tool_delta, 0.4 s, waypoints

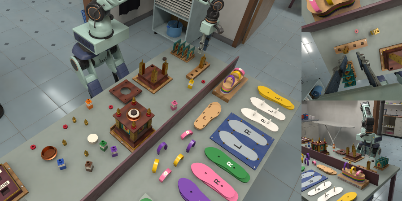R 358 788 1120, -1 100 0, -67 -1 -74, 38. Base. Camera 1746, 4 75 66, 100 -6 0

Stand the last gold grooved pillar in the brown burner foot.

R509471519501501500500 B500500500
